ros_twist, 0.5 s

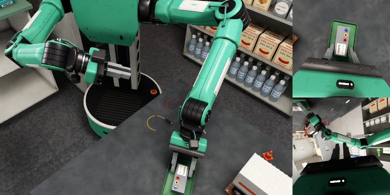R 598 238 271, -25 90 -36, -96 -26 1, 12. L 756 456 22, 52 -4 -85, -10 -99 -1, 47. Camera 1131 416 779, -65 -14 -74, -21 98 0

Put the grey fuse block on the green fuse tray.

right_twist: {linear: {x: -0.001, y: 0.000, z: 0.001}, angular: {x: 0.00, y: 0.00, z: 0.00}}
right_gripper: {position: 0.012}
left_twist: {linear: {x: -0.042, y: 0.004, z: 0.150}, angular: {x: 0.02, y: -0.03, z: 0.00}}
left_gripper: {position: 0.047}
